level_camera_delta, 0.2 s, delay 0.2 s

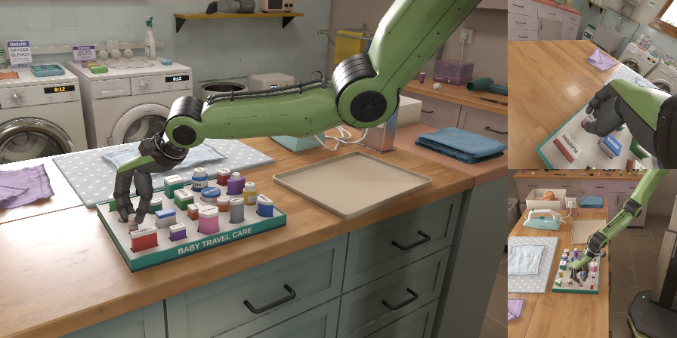R -217 402 726, -11 98 -14, -78 0 62, 15, tips 14 32 124, 24 61 125, 6 62 125, -11 43 56. Base. Camera 467, 1 39 92, 100 -2 0

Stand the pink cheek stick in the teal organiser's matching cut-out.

R503431503504502501526t501483500i500517500m500517500r501497508
